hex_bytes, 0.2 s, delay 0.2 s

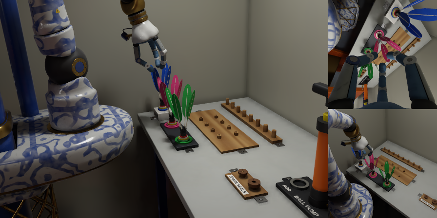R -38 239 1068, 29 96 6, 89 -29 35, 24, tips 0 -21 147, 18 10 147, -17 10 146. Base. Camera 475, -2 35 94, 100 6 0

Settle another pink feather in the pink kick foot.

7AF7F47F67F286E656D41800800800800800800800800800800800800
